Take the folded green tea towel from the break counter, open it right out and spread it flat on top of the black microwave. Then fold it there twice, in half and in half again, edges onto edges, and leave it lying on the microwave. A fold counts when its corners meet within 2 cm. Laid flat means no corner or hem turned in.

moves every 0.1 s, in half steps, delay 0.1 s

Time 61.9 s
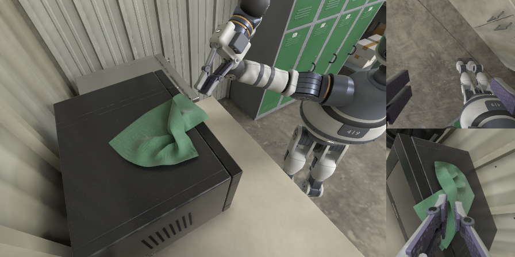C551 R505575342447557437435425487011e534604405 L689597289500600500404500527120e734562334

R495502478545458540500
R497502486527474525500
R498502494509492510500
R500500500
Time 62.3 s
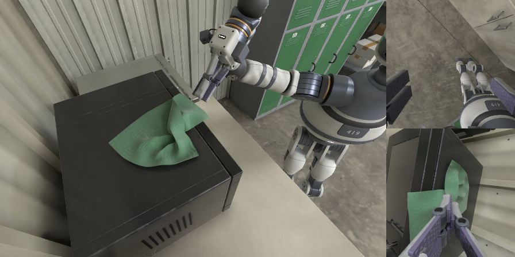C551 R504576338449562440460421454000e535601402 L689597289500600500404500527120e734561335

hold
R501500502500500500500
hold
R500500500
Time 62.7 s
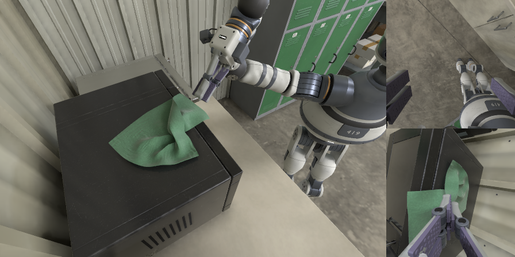C551 R504576338449561440460421454000e535601402 L689597289500600500404500527120e734561335

hold
hold
R485508482503500497500
R472516465505500496500
R467522456507500496500
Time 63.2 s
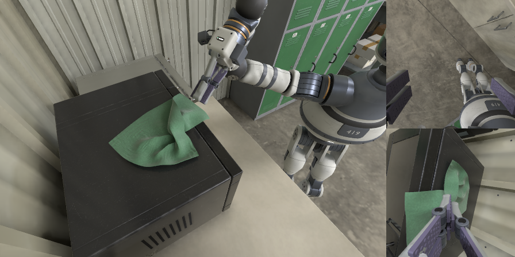C551 R500578333450564442458423451000e535600400 L689597289500600500404500527120e734561335

R469522458506500494500
R474526466
R479534473
R480538477
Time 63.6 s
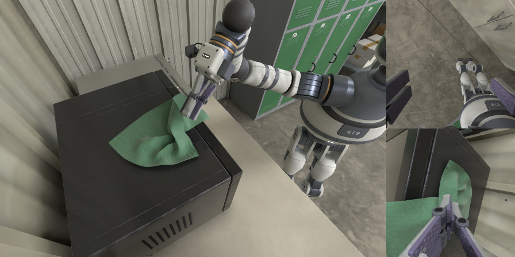C551 R495585326452567443456426450000e535600397 L689597289500600500404500527120e734561335

R483538480
R489530487
R496522495
R500518500
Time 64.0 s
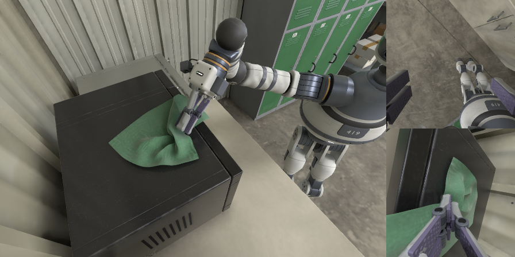C551 R493591324451567443456425450000e534603398 L689597289500600500404500527120e734561335

R501518497
R504512480500508500500
R506504460500516500500
R508502449502518499500
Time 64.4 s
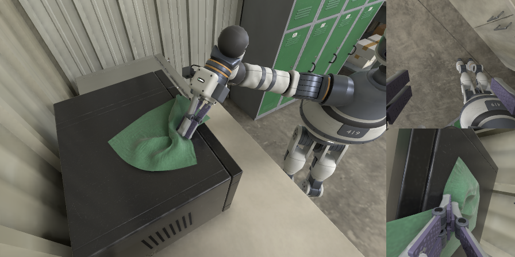C551 R494592320448566446454425453000e534603396 L689597289500600500404500527120e734561335

R508502447502518499500
R510502448500520500500e512484448
R512502448498520501500
R513502445498522501500
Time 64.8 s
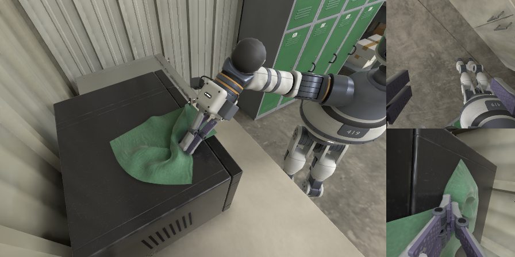C551 R496592309441567454447425459000e537599385 L689596289500600500404500527120e734561335

R513502445500522500500
R514502447500520500500
R515502449500518500500
R515502449500518500500
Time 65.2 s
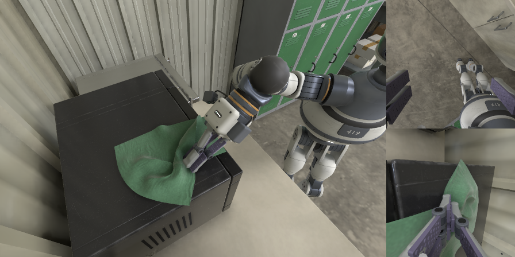C551 R499592297434567465441426468000e543594373 L689597289500600500404500527120e734561335

R515498451497518499500
R515480470498512501500
R512460492
R512446504e526474483
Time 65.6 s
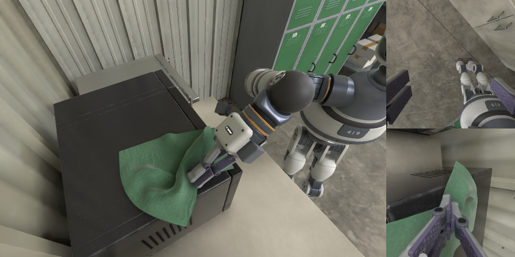C551 R501588292432567470439426473000e550589364 L689597289500600500404500527120e734561335

R517448507498500501515
R545466502497498505500
R571478499495496510530
R587486501494496513500
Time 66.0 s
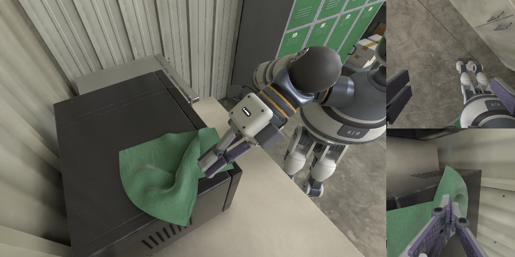C551 R510580293430564467442423473015e551586364 L689596289500600500404500527120e734561335

R583490502494496513500e496486518 L500500500
R552496499
hold
hold
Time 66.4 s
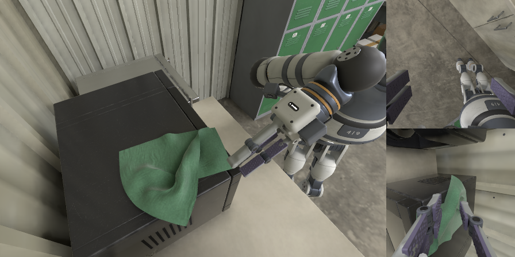C551 R522578293427558464448419475030e551584367 L689596289500600500404500527120e734561334

hold
R492518469498498507528
R481534443494496513500
R472546448495496510500
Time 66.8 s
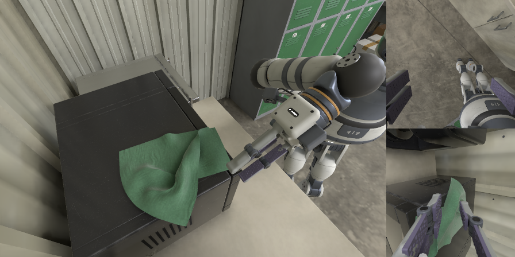C551 R520582287425555462451416475030e551586365 L689596289500600500404500527120e734561335

R470544472
R468544485
R465544484
R451542474e493526485
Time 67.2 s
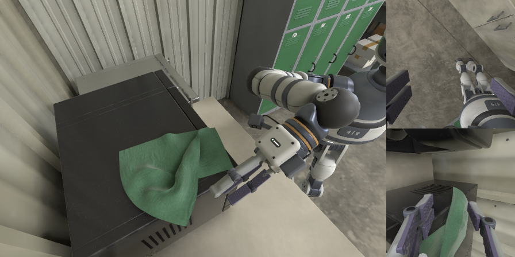C551 R512592281424553461453415476058e548591365 L689596289500600500404500527120e734561335

R439536468
R442522471
R454508477
R461500479
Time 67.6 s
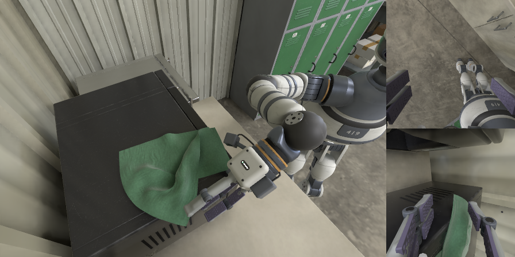C551 R501596276425553461453415476058e550594360 L689596289500600500404500527120e734561335

R466500480
R479500488
hold
R500498500
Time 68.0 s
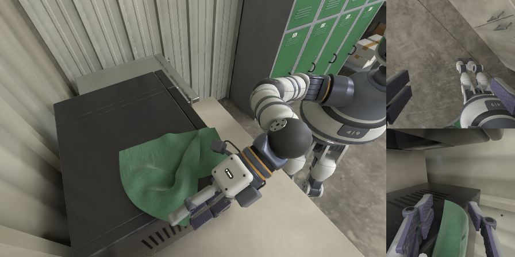C551 R496597274425553461453415476058e552594356 L689597289500600500404500527120e734561335

R500498500500500500481
R499500498
hold
hold
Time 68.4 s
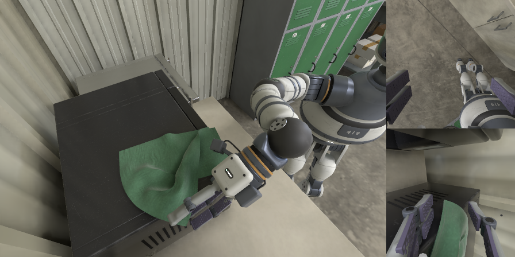C551 R496596273425553461453415476058e553593356 L689597289500600500404500527120e734561335

hold
hold
R500500500500500500481
R500498500
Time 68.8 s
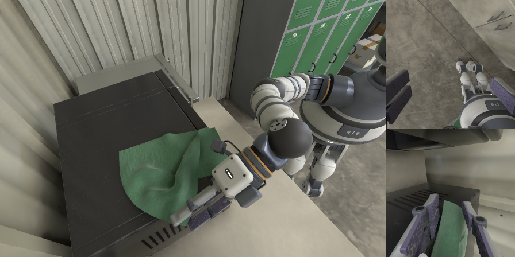C551 R496596273425553461453415476028e553593356 L689596289500600500404500527120e734561335

hold
hold
R500500500500500500480
hold
